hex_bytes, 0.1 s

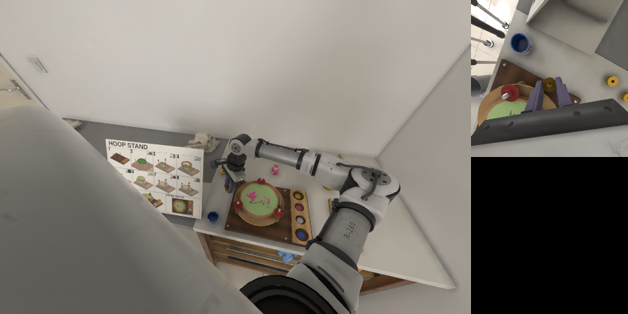R -30 559 409, -22 97 -12, -47 0 88, 24. Base. Camera 650, 0 68 73, 100 0 0

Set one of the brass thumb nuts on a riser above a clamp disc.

84074977087C808627FEE800800800
